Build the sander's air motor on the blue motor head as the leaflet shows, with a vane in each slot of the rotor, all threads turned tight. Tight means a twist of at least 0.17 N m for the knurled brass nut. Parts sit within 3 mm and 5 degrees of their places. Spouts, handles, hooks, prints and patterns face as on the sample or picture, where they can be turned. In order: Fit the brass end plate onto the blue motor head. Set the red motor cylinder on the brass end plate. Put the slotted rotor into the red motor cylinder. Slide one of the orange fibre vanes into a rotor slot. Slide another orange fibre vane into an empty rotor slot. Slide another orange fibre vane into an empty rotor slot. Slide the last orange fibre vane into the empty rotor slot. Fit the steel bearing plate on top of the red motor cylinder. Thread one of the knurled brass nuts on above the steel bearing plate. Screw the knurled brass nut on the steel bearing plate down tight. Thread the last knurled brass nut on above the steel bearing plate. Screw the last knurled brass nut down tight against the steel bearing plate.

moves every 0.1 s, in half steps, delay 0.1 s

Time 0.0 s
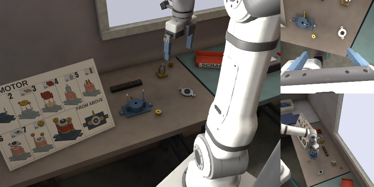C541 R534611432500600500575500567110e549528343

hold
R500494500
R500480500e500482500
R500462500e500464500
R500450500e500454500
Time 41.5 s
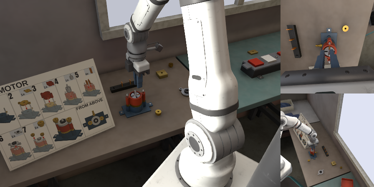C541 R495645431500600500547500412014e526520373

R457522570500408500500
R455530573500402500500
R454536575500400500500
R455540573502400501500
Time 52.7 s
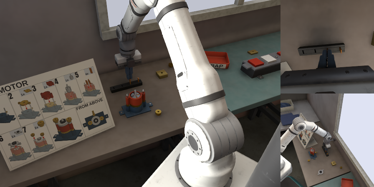C541 R485663467500600500594500535002e514543405

R505440466
R509432441
R514428416
R517430402
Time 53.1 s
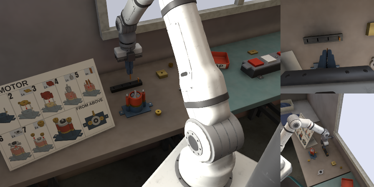C541 R486650459500600500594500535002e517534396

R517436395
R516446397
R515466415
R511486435
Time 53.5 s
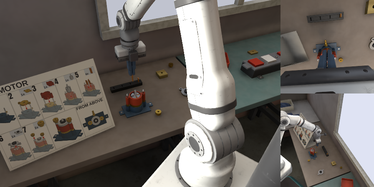C541 R490638438500600500594500535002e524522376

R507504463
R503514481500498500500
R501512494
R499506497
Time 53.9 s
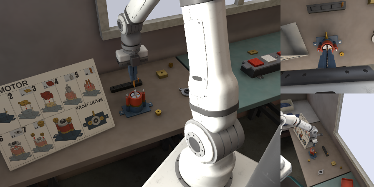C541 R491639431500600500593500536002e527519370

hold
hold
R499510502
R500520500
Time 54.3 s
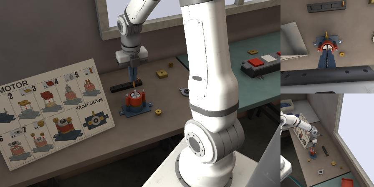C541 R491639431500600500593500536002e527519370

R500530500
R500532500
R500528500
R500524500
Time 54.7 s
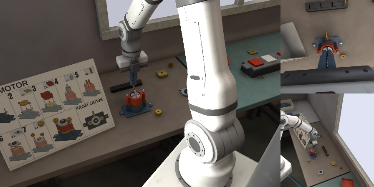C541 R491645431500600500593500536002e525521373

R500516500
R500512500
R500506500
hold
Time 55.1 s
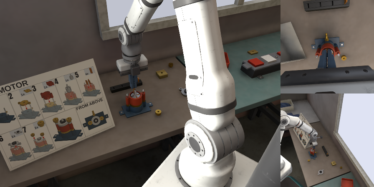C541 R491648431500600500593500536002e523522375

hold
R501508498
R501516498
R500524500
R500524500
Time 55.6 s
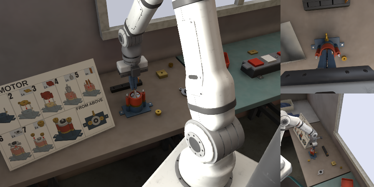C541 R491650431500600500593500536002e523523377

R500522500
R501518498
hold
hold
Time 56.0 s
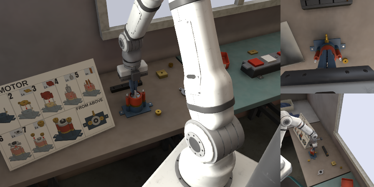C541 R491655431500600500593500536002e521524379

R500500500
hold
R500500500500500500512
hold
hold
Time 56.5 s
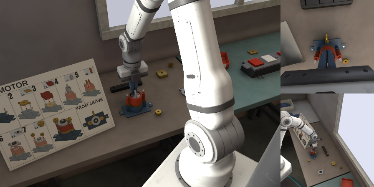C541 R491655431500600500593500536002e521524380

hold
hold
hold
R500484500
R500468500
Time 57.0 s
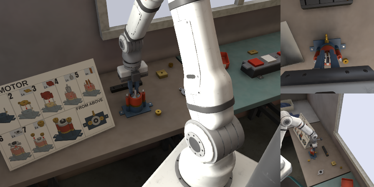C541 R491655431500600500593500536014e521524380

R501456503
R502458505
R502468522
R504484539
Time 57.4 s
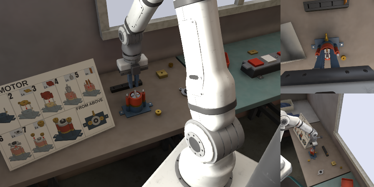C541 R491647432500600500593500536014e524522375

R506504567
R509522592
R511536609500502500500
R511544613
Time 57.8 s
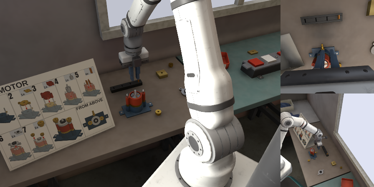C541 R493648447500600500593500536014e523525383

R511550609
R509554596
R507552570
R505548541
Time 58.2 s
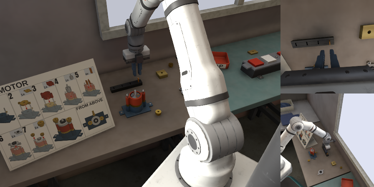C541 R495659468500600499594500535014e520537401

R502538517
R500530504
R499516502
hold
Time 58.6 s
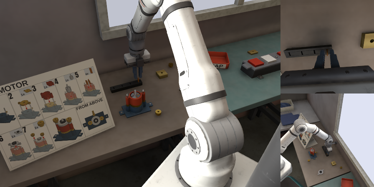C541 R495666471500600500594500535014e519544407

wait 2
R501500498500500500497
R501500498500500500497
hold
R500498500500500500497
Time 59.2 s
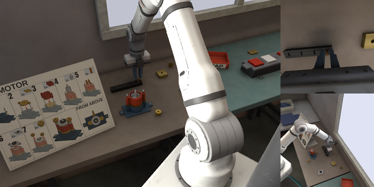C541 R495667471500600500594500535014e519544408

R500500500500500500497
hold
R500500500500500500497
hold
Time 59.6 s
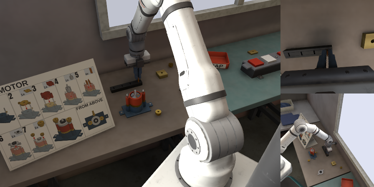C541 R495667471500600500594500535006e519544408

hold
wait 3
R500486500
R500472500
R499458497500498500500
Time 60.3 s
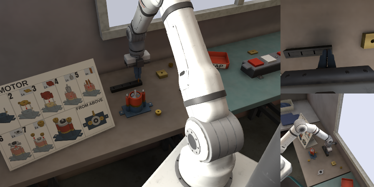C541 R495666471500600500594500535002e519544407

R499452493500494500500
R498448478500480500500
R493446462500462500500
R490444440500442500500
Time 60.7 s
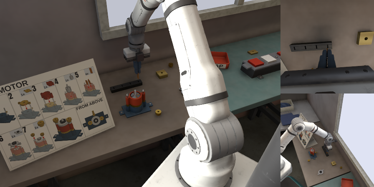C541 R495657470500600500591500541002e521538402

R489444424500426500500
R489446412498416499500
R486448408498410499500
R486454405498408499500
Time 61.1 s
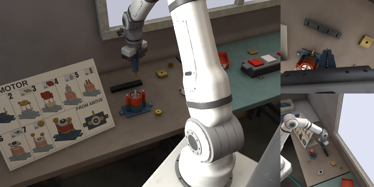C541 R493645455500600500562500579002e522528388

R486460405500408500500
R488468409500412500500
R488478418498420499500
R492494436498436499500
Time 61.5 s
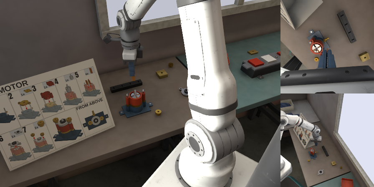C541 R490637436500600501502499600002e526520372

R493506455497454501500
R497516473499472502500
R499520486500486500500
R498514495
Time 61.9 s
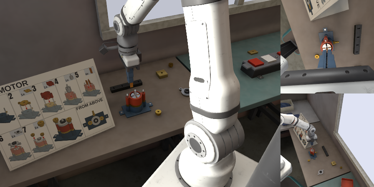C541 R488637426500600500467500594002e527518366

R498506499
hold
hold
R500510500
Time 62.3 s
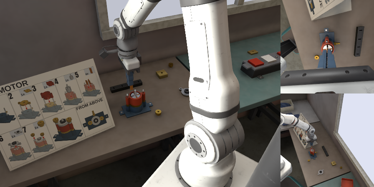C541 R488639425500600500465500594002e526518367

R500520500
R500530500
R500532500
R500528500
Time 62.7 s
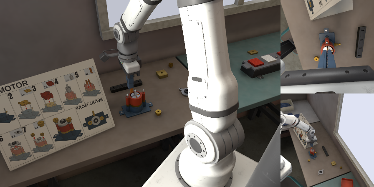C541 R488644425500600500465500594002e525519369

R500522500
R500516500
R500512500
R500508500
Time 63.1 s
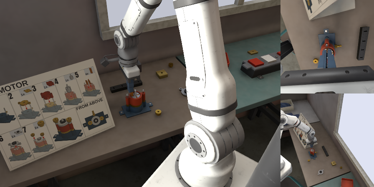C541 R488648425500600500465500594002e523521372

hold
hold
hold
R502506501
R502516501
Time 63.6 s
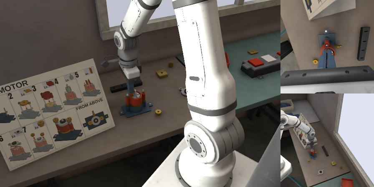C541 R488649425500600500465500594002e523521372

R502524501
R500524500
R501520498
R501516498
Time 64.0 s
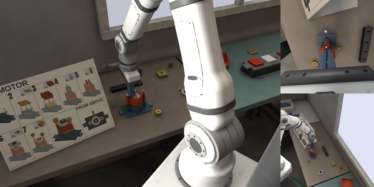C541 R488653425500600500465500594002e521522375

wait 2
R500500500
hold
R500500500500500500512
hold
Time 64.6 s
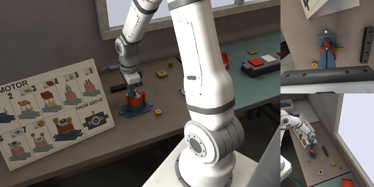C541 R489655425500600500465500594002e520523376

hold
hold
hold
hold
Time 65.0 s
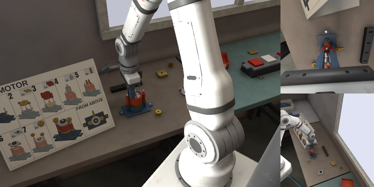C541 R489655425500600500465500594014e520523376

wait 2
R500486500500500500540
R500470500500500500540
R502456501500500500540
R506452501500502500540
R518460508500510500538
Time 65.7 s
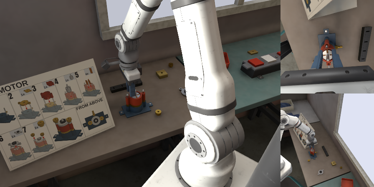C541 R489650425500600500465500594029e522521373

R535472515500518500500
R559488526500528500500
R578500532500538500500
R596514537500548500500
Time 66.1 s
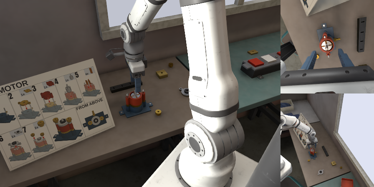C541 R495644428500600500476500597065e527519370

R607522543500554500500
R612530545498556499500
R614534546498556499500
R612538545501556498500
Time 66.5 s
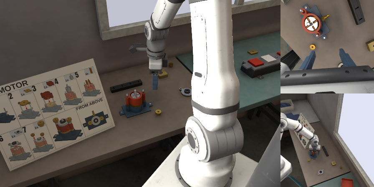C541 R516648436499600500512501599067e534520376

R610540544501556498500
R605544542501552498500
R596548541501548498500
R580552533501540498500
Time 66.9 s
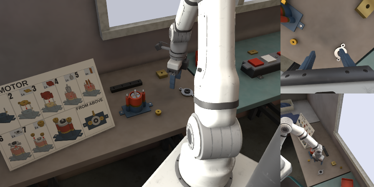C541 R539656445499600500549501587067e542525387

R559550526501530498500
R535544515501518498500
R517534507501508498500
R506520501
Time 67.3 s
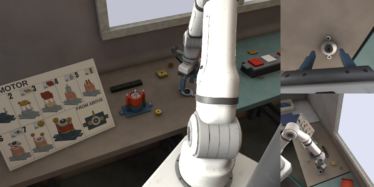C541 R551666451500600500567500574067e548531397

R502508501
R500500500500500500500
hold
R500502500
R500514500
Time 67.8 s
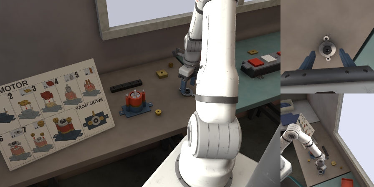C541 R552668451500600500568500573067e549533399

R499528502
R500534500
R500528500
R501516498
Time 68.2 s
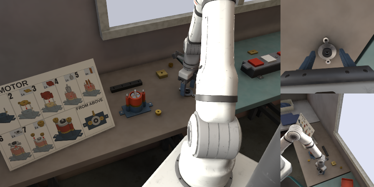C541 R552673451500600500568500573067e549535402

R500506500
hold
hold
R500498500500500500460
R500498500500500500460
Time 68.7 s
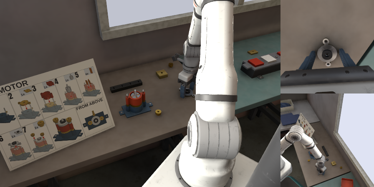C541 R552675451500600500568500573067e549536404

R500500500500500500460
R500500500500500500460
R500500500500500500490
R500500500500500500490
R498494499500500500490
R496480498500498500500
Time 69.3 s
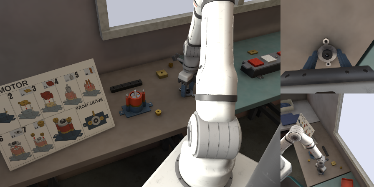C541 R552675451500600500568500573053e549536404

R487464495500494500500
R472450489500486500500
R452442480500474500500
R433438472500464500500
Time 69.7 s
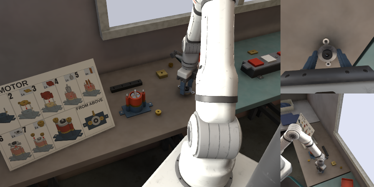C541 R549669450500600500565500576053e547532399

R418438466500454500500
R407440462499450502500
R400444459499446502500
R398448458499444502500
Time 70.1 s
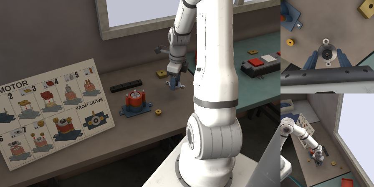C541 R534657444500600500539500592053e539525386

R395452458500444500500
R393454457500444500500
R398460458499444502500
R407470462499448502500
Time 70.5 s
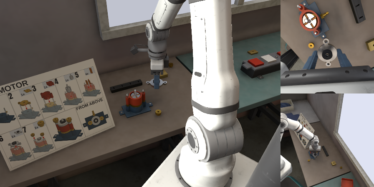C541 R512647435501600500501500600053e532520374

R422484468499458502500
R438498475499468502500
R459510484499478502500
R479518493500488500500
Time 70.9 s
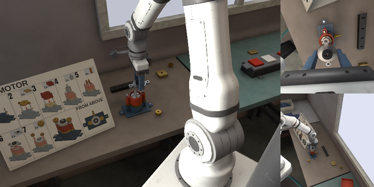C541 R496643428500600500470500595053e528519369

R490518497500494500500
hold
hold
hold
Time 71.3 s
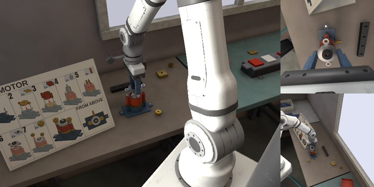C541 R493646427500600500464500593053e525520371

R500504500
R500512500
R500518500
R500520500
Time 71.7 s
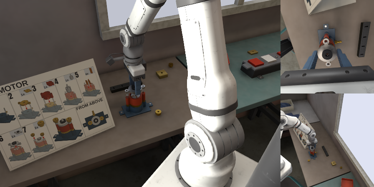C541 R493648427500600500464500593053e525520372

R500520500
R501522498
R500520500
R500516500
